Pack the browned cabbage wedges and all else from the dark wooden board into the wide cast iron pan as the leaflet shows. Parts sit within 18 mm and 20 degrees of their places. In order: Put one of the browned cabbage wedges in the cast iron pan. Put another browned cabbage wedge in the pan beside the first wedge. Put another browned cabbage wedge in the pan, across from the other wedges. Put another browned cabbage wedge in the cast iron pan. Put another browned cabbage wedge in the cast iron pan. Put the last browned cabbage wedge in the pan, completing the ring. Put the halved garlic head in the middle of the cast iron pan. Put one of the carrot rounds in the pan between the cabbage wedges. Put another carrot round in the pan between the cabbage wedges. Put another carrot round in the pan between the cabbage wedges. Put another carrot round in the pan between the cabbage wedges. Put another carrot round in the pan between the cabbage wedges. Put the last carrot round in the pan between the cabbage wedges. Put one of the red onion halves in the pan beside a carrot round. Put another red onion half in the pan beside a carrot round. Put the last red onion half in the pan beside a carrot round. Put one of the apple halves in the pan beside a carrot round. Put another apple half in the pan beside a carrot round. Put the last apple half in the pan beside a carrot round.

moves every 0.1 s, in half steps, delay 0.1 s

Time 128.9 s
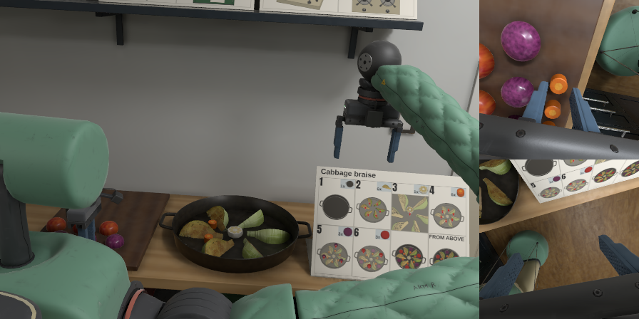C521 R578588481500600500600500491110e623590378 L408671502500600500493500400035e285597486

L499522498
hold
L497502499
hold
hold
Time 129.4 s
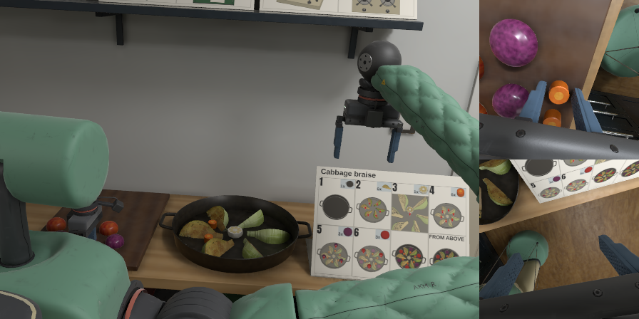C521 R578588481500600500600500491110e623590378 L409675503500600500493500400037e285598486

hold
hold
L499498498
hold
L499498498
hold
hold
L499498498500500500481
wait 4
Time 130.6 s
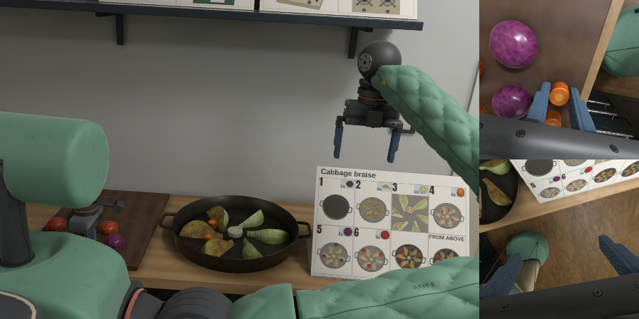C521 R578588481500600500600500491110e623590378 L409675503500600500493500400025e285598487

hold
hold
L497498499500500500490
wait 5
L498478496
L504456498
L528442503
L559440508500502500500e561462536
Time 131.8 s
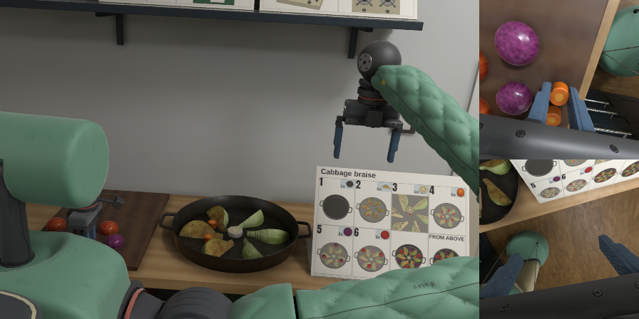C521 R578588481500600500600500491110e623590378 L410669503500600500493500400024e287595487

L585458514500508500500e589466554
L600480516500512500500e604482563
L606494515500516500500e609492564
L604496516502518499500e608500558
L602496515501520497500e607500550
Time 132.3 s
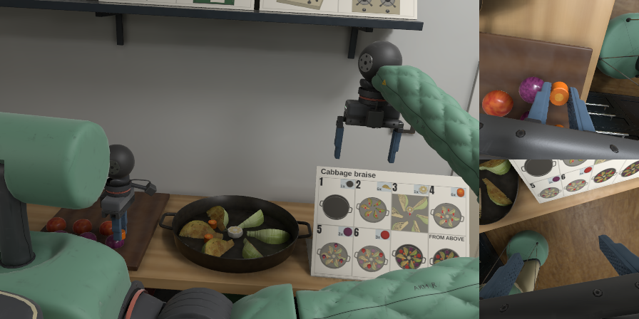C521 R578589481500600500600500491110e623590378 L435662507499600499483499401024e313588502

L603498514501520497500
L603498514502520499500
L607498517502520499500
L607496517502520499500e612510532
L606498515499520498500e611510526
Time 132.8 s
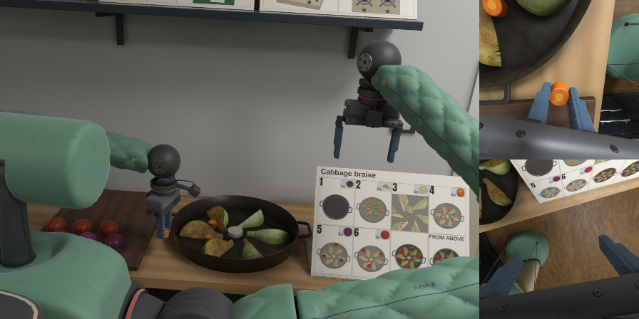C521 R578588481500600500600500491110e623590378 L464662512499600500465500406024e342589512

L604498516499520498500
L602498517502520499500
L604498516502518499500
L603504514502516499500
L592524513501512497500
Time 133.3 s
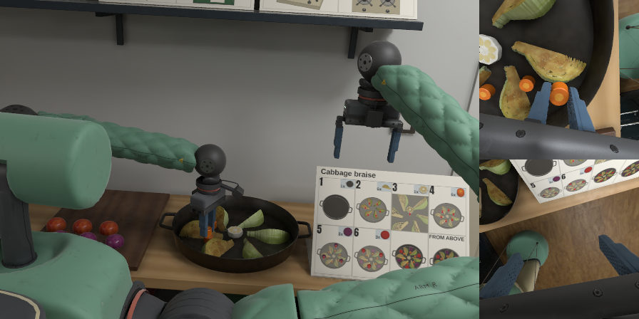C521 R578588481500600500600500491110e623590378 L494662517499600499449499414024e371592516

L571544511e581534505
L536556507
L510558502502500499500
L496546500
L495528498
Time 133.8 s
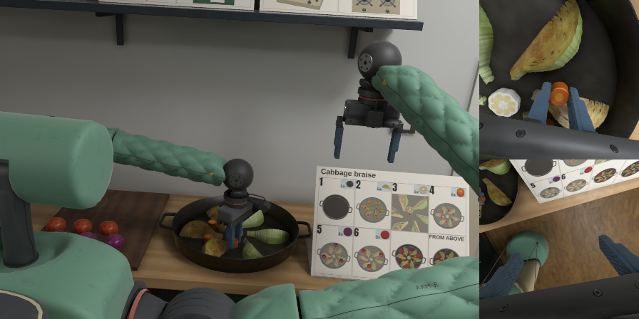C521 R578588481500600500600500491110e622590378 L507676519500600500445500416024e382599517

L497512497
hold
hold
hold
L499500498500500500510
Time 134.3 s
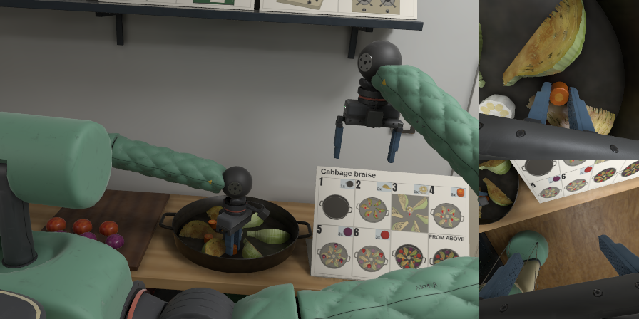C521 R578588481500600500600500491110e623590378 L507678519500600500445500416024e382600518

L499500498500500500507
hold
hold
L497494499
L497476497
L494454496
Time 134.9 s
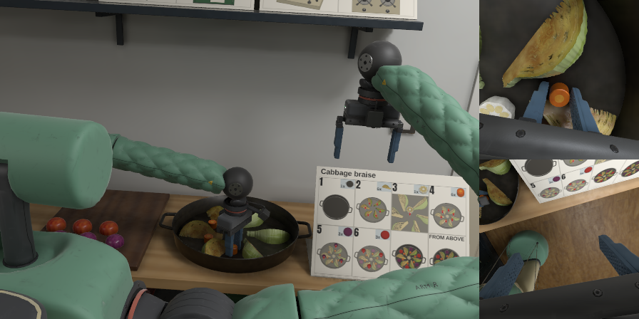C521 R578588481500600500600500491110e623590378 L507678519500600500445500416031e382600517

L480432496
L460424494
L427438490
L405468484e417484496
L391488484e405492495
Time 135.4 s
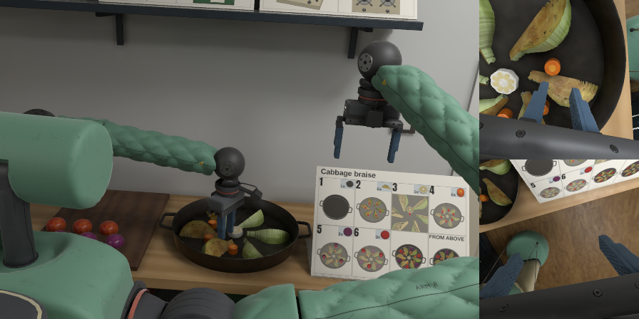C521 R578588481500600500600500491110e622590378 L495663517500600500445500416031e366591516

L391496484e407504494
L391498484e405506491
L391498482e403506485
L391498482e399506481
L389498483500502500500e401508475
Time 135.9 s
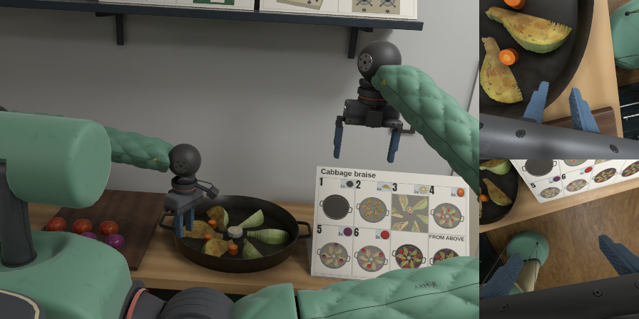C521 R578589481500600500600500491110e623590378 L466662513500600500445500416031e337590512

L389498483e405508471
L391498482e404510467
L391498484e401512462
L391500484e403514456
L391498482e405516451
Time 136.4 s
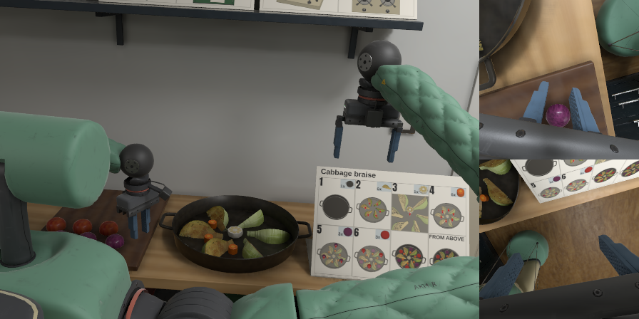C521 R578588481500600500600500491110e623590378 L436662509501600501444501417031e308592500

L391496482e407516446
L389498483e406520440
L390500485e406520433
L398510485
L410520486
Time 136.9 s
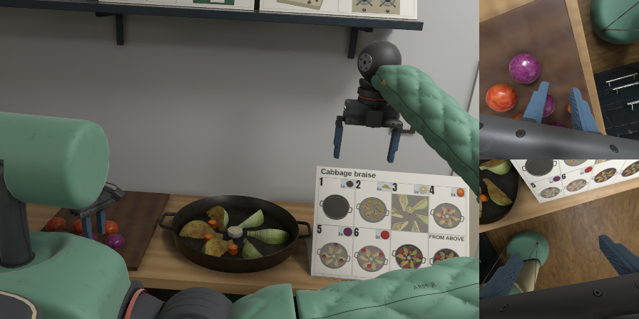C521 R578588481500600500600500491110e623590378 L407662504501600501444501417031e280597482

L443526491
L472526495
L490516498499502503500
hold
L498498496500500500500
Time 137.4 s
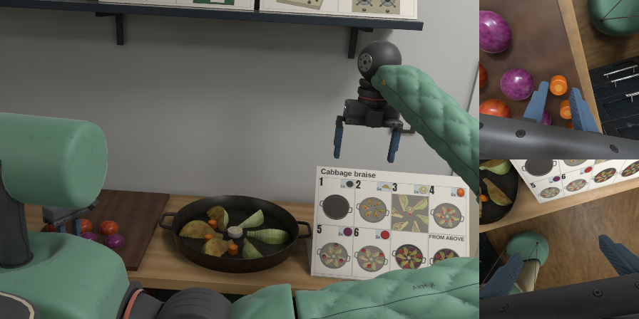C521 R578589481500600500600500491110e623591378 L396668503500600500444500417031e274602477

hold
L497500497500500500506
L497512499
L497526499
L496528500e503508505
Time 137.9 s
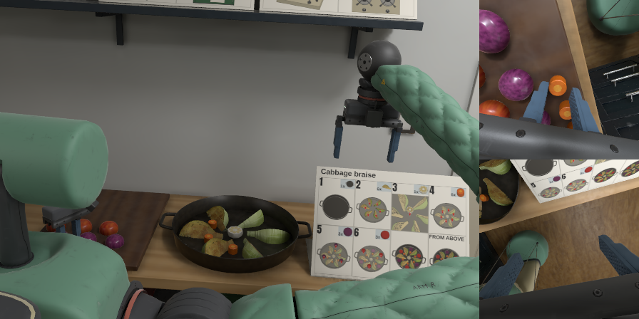C521 R578588481500600500600500491110e623590378 L396671503500600500444500417037e274603477

L497522499e503504505
L499510498e501510506
Le503504505
hold
hold
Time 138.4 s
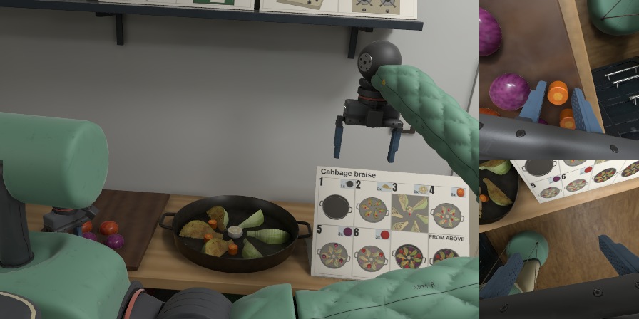C521 R578588481500600500600500491110e623591378 L396675503500600500444500417037e274604477

L497498499500500500481
hold
hold
hold
hold
hold
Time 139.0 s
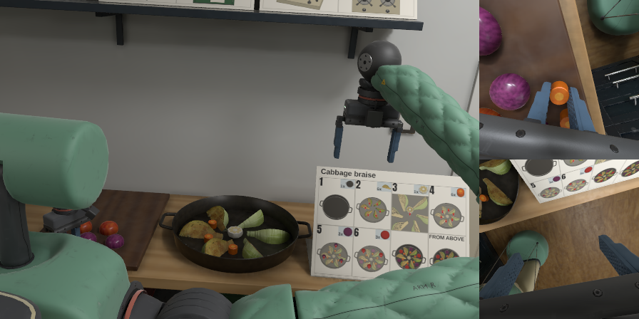C521 R578588481500600500600500491110e623591378 L396675503500600500444500417025e274604477

L499476498502500499490
L503456501
L528442513
L557442529
L580460540e581468566
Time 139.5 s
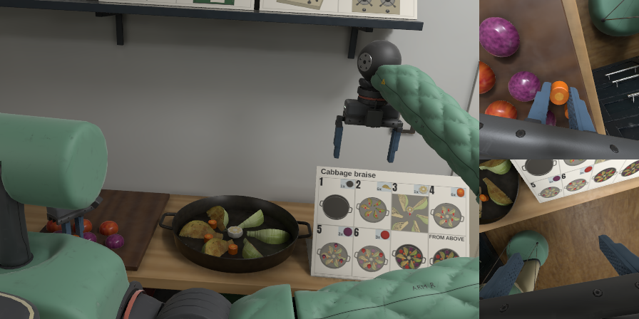C521 R578588481500600500600500491110e623591378 L403664506500600501444500417024e280598482

L592482546e592478572
L596494551499498498500e597490572
L596498551e599494567
L596498551502498499500
L595498549
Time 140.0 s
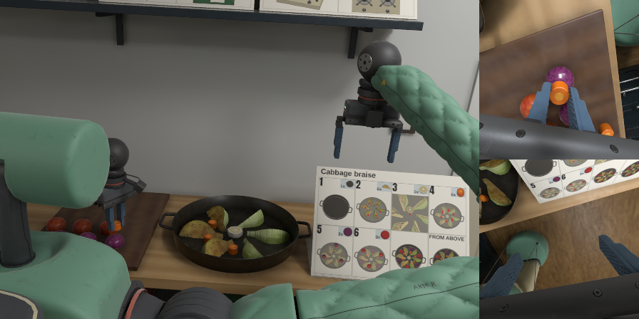C521 R578588481500600500600500491110e623590378 L429662520499600499445499417024e305594499

L595496549
L598496550501498497500e608500547
L598498550
L599498552
L597498552502498499500
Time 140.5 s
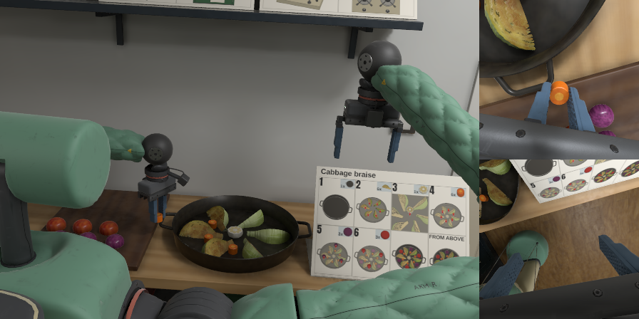C521 R578589481500600500600500491110e623590378 L456662534500600499446499416024e332593511

L597498552
L599498552e615508524
L595496549
L595496549502498499500
L597498552
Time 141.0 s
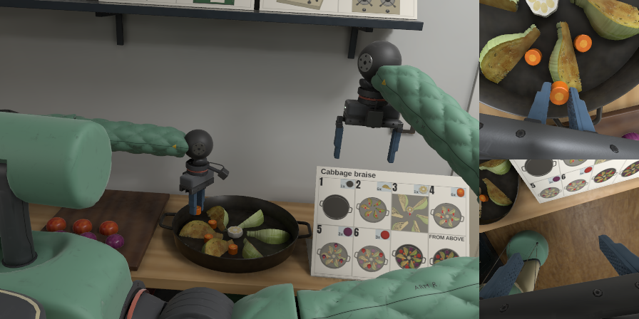C521 R578588481500600500600500491110e623590378 L483662548499600499447499415024e361595517

L595500553502498499500
L591504550
L584520545
L569538536
L540554521
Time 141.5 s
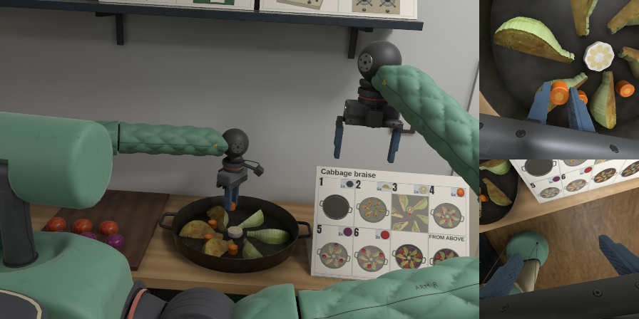C521 R578589481500600500600500491110e623590378 L508667561499600499448499415024e389602517

L510558508
L494548501
L495528498
L499512498
hold
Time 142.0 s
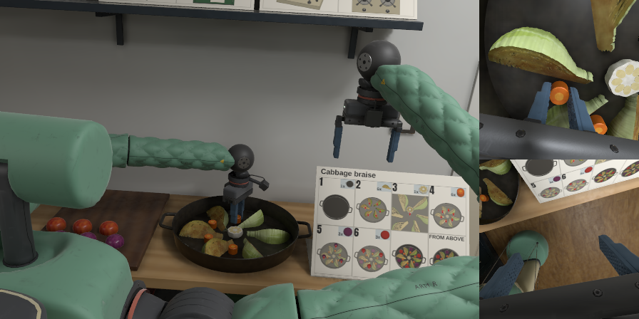C521 R577588481500600500600500491110e623590378 L509678563500600500448500415024e391608518

hold
L497498497
L497498497500500500510
L497498497500500500507
L497498499
hold
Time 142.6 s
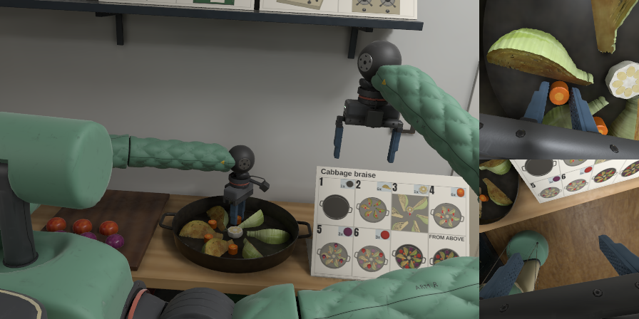C521 R578588481500600500600500491110e623590378 L509678562500600500448500415034e391608518

L497492499
L497476497
L494454496
L480432489e494470496
L460422479e472458497
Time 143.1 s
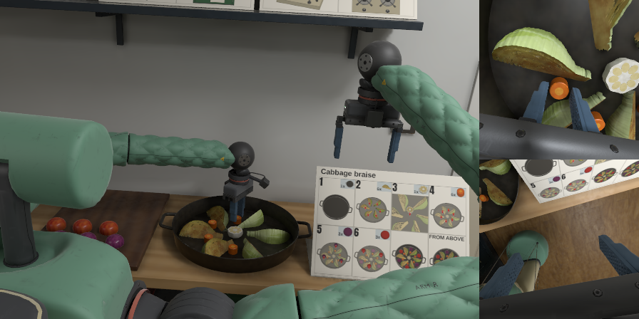C521 R578588481500600500600500491110e623590378 L509672562500600500448500415031e389603517

L430438466499502498500
L407470457499504498500
L398490455500508500500
L395496454498510501500
L399498452498510501500
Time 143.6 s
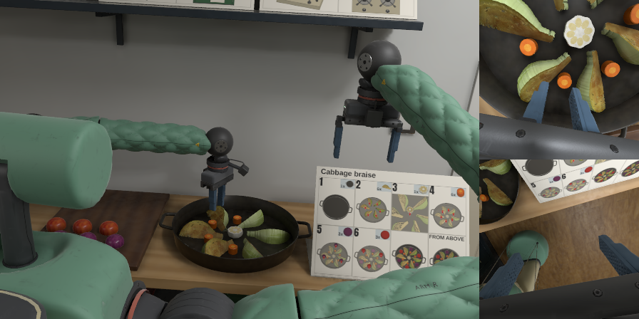C521 R577588481500600500600500491110e623590378 L487662552500600501444501417031e362596517

L398498450498510501500
L395498449500510500500e405496484
L398498450500510500500
L396498451498510501500
L397498453498512501500
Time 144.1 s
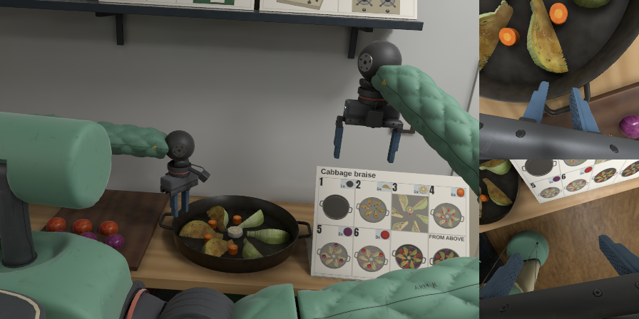C521 R578588481500600500600500491110e623590378 L460662539501600501436501423031e333594511

L394498452498512501500
L396498451498510501500e412506466
L396500451498510501500e409506460
L396500451498510501500e409508456
L396500451498510501500
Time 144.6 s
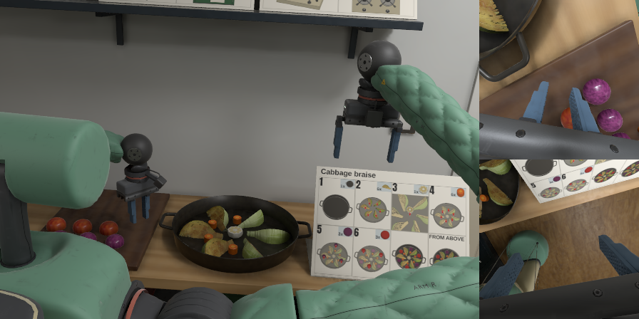C521 R578588481500600500600500491110e623590378 L432662526501600500429501430031e305595500

L396498451500512500500
L396498451500512500500
L397498453499510503500e412516437
L397498453499510503500e415514431
L397500453498508501500e414516423
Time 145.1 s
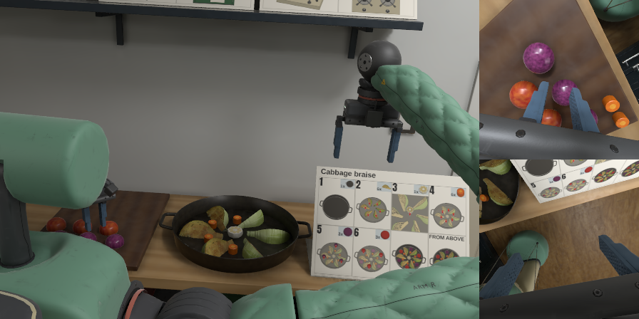C521 R577588481500600500600500491110e623591378 L404662514500600501422501437031e279599481

L401510453498506501500
L415518460
L442526474
L473528488
L489518494
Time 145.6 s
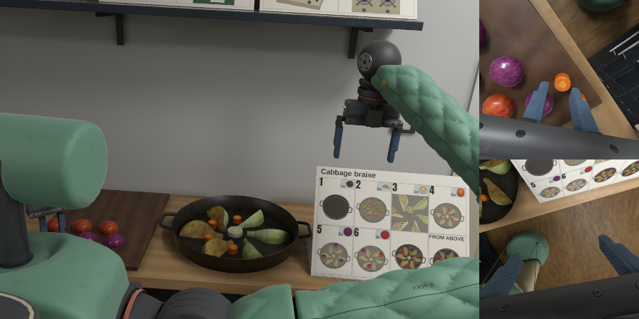C521 R577588481500600500600500491110e623591378 L384666504500600500420500440031e264606466

L497504497500502500500
hold
hold
L499512498500498500506
L502528499
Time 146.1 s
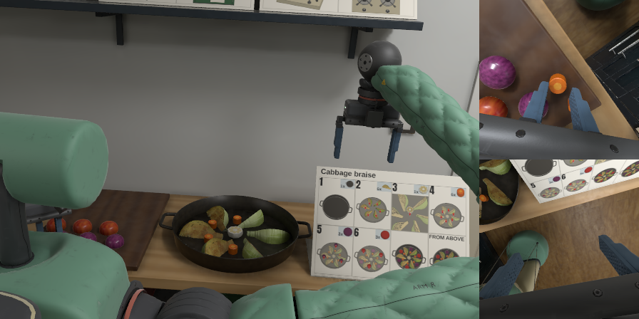C521 R578588481500600500600500491110e623591378 L383668504500600500419500441031e263607465

L502530499
L499522498
L499510498
hold
hold
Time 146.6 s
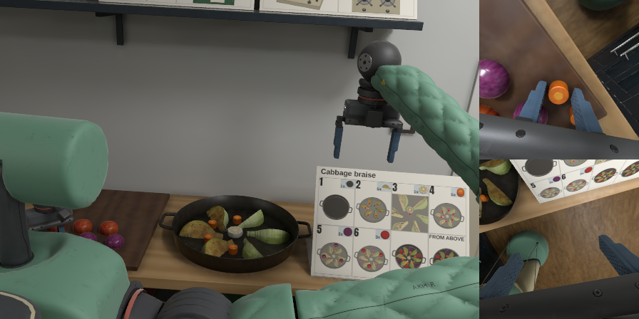C521 R578588481500600500600500491110e623591378 L384675504500600500420500440037e264609466

hold
L497498499500500500480
Le504494505
hold
hold
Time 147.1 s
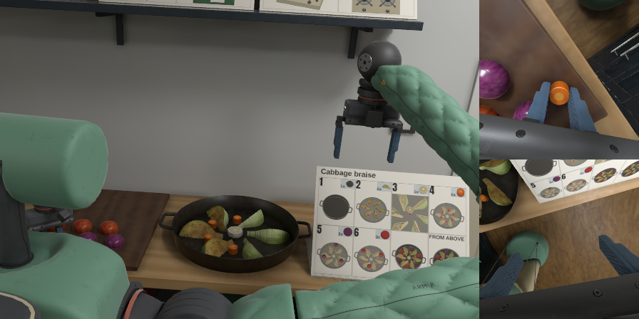C521 R578588481500600500600500491110e623591378 L384675504500600500420500440025e264608466

hold
hold
L497478497
L504456498500500500490
L530444508
L561442518500502500500
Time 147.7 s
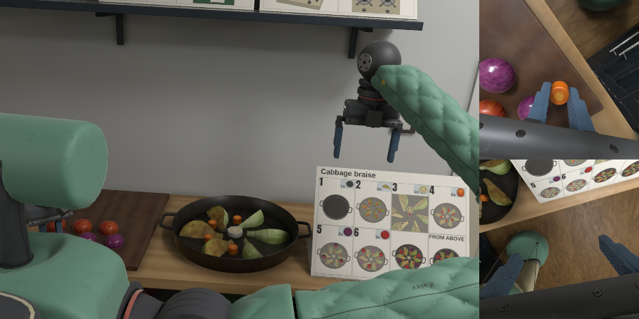C521 R577588481500600500600500491110e623591378 L386667505500600500420500440024e266605469

L585460527500504500500e575464578
L598482532500508500500e590470586
L603494532502512499500e596482586
L603498532501514497500e598492580
L602496530501516497500e600496575
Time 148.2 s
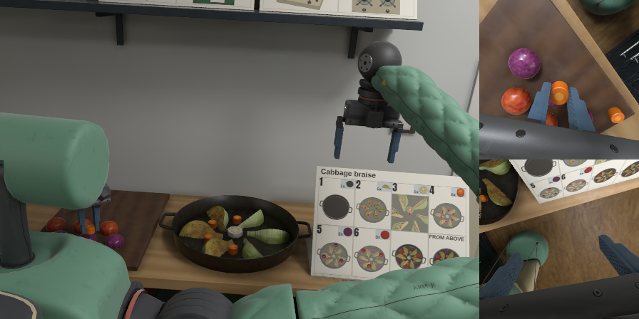C521 R578589481500600500600500491110e623590378 L413662513500600500415499447024e289597489

L605498531502518499500e603496571
L605498533502518499500e607496565
L603496532501518497500e603500556
L601496533501518497500e605504551
L601498533500518500500e606508548
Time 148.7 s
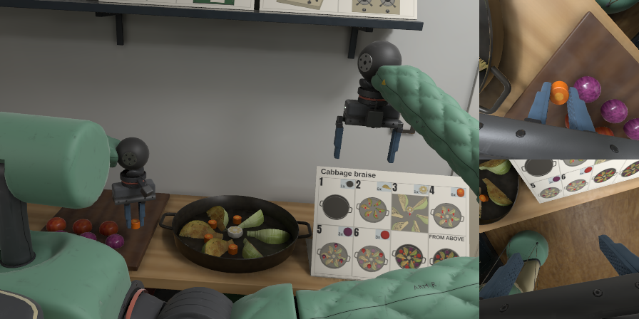C521 R578589481500600500600500491110e623590378 L442662523500600500407500462024e317596506

L604498534500518500500e613506545
L605496531502518499500
L603496532502518499500
L603498532502518499500
L603498532501516497500
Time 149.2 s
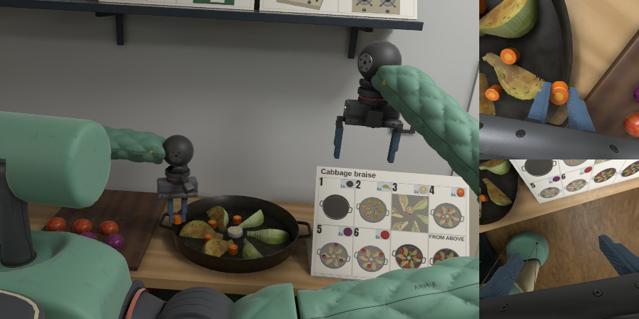C521 R578588481500600500600500491110e623590378 L471662532499600499402499479024e346597515

L603496532501516497500e616510517
L604496534502518499500
L604496534502518499500
L604496534502518499500
L601498533502516499500
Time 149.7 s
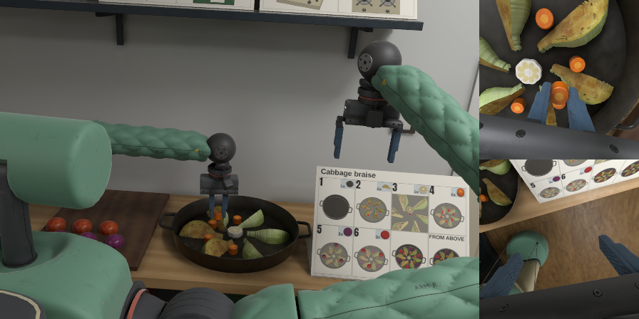C521 R578588481500600500600500491110e623590378 L500662541499600499400499495024e375599518

L601500533502514499500
L598502532502512499500
L590520529502508499500
L573540524
L540554515
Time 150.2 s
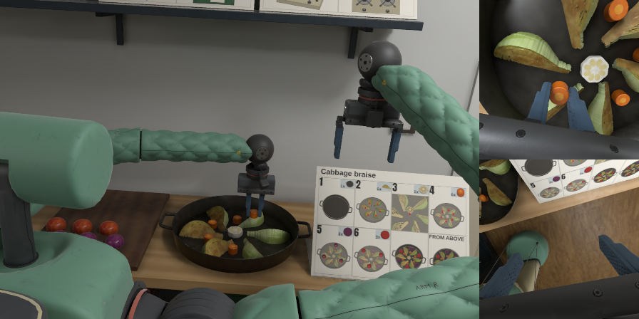C521 R578588481500600500600500491110e622590378 L526667550499600499400499504024e404605515

L510556507
L496544502501500497500
L496526500
L497512499
hold
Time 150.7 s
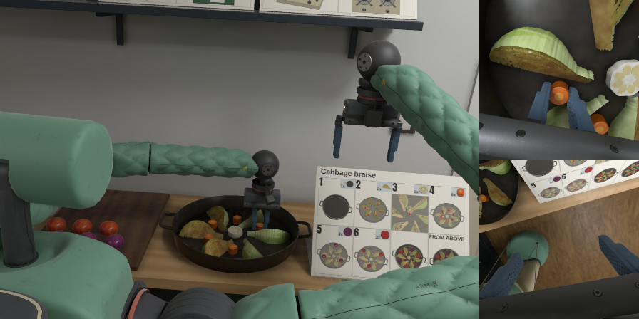C521 R577588481500600500600500491110e622590378 L528678551500600500400500504024e406611515

hold
hold
hold
hold
L497496497
L495496498e514504496
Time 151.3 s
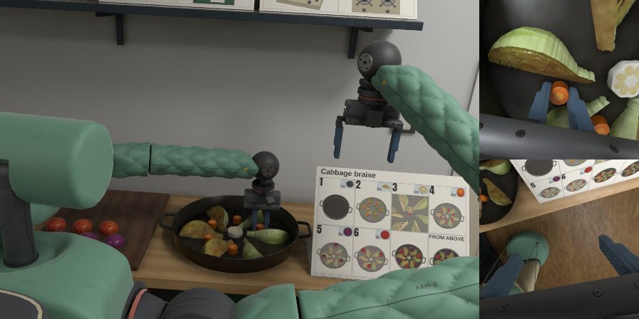C521 R578588481500600500600500491110e623590378 L528678551500600500400500504024e406612515

hold
hold
hold
L499496498500500500510
L499496498500500500508
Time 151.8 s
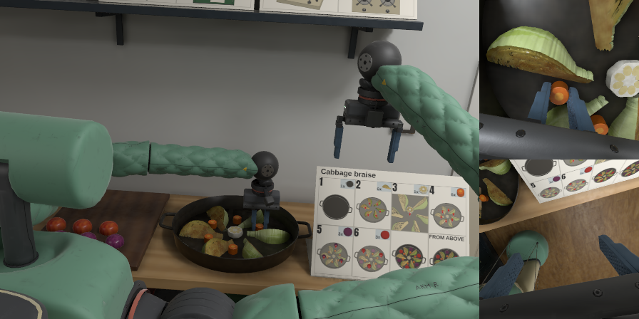C521 R578588481500600500600500491110e623590378 L527678551500600500400500504024e405611515

hold
L497496497
L497486497
L497466499
L487442495
